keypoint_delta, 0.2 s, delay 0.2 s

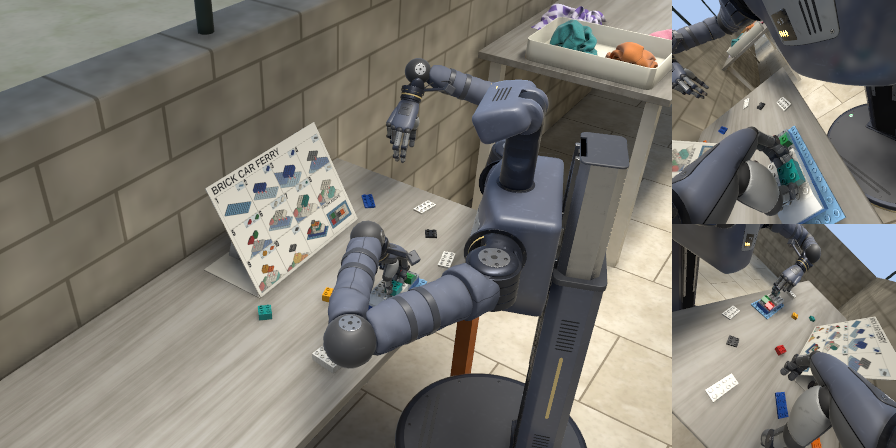R 199 1014 1818, 0 100 0, -43 0 -90, 76, tips 15 1 124, 24 92 125, 7 92 125, -10 40 66, -22 39 59. L 136 1104 1333, 0 100 0, -52 0 -85, 25, tips 15 -28 124, 25 -68 125, 6 -68 125, -10 -42 56, -22 -42 51. Base. Camera 1177, 0 57 82, 100 0 0

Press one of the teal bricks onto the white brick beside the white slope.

R500500500498500496502500504t500500500i500500500m500500500r500500500l501500500 L500505500507500513492500488t506458479i496523491m499523489r500500500l500500500 B500500500
